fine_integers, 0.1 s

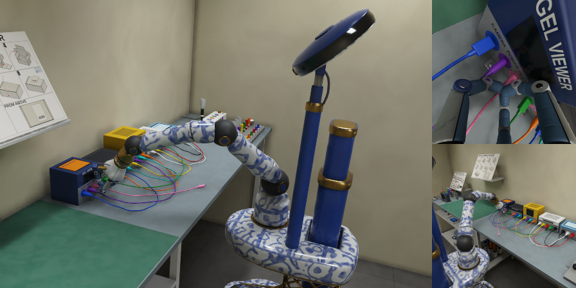R 683 289 842, 59 1 -81, 40 -87 29, 0, tips 0 -10 131, 1 2 126, -10 7 132. Base. Camera -196 1540 1573, 30 -89 -33, -94 -34 8
68255,28852,84161,27538,7245,9053,10,0,-983,13149,145,194,12613,-985,667,13190,0,0,0

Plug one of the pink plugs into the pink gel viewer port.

69128,28760,84295,27483,7214,9202,1591,0,1158,11345,-1491,-829,10752,1808,-1008,10171,16,1,-2
